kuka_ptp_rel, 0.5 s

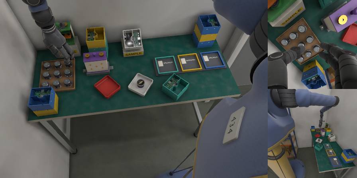R joints 91 47 -114 82 -67 4 -40, 832 -442 162, -1 1 -100, -97 25 1, 40, tips 0 -32 177, 15 30 178, -15 30 178. Torso joints 898. Base. Camera 286 126 980, 15 -50 -85, -96 -27 -1

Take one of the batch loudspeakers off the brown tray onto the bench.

PTP_REL {A1 -5.64, A2 -3.46, A3 -0.54, A4 -6.57, A5 4.56, A6 -0.65, A7 -4.48}
GRIP(40.3)
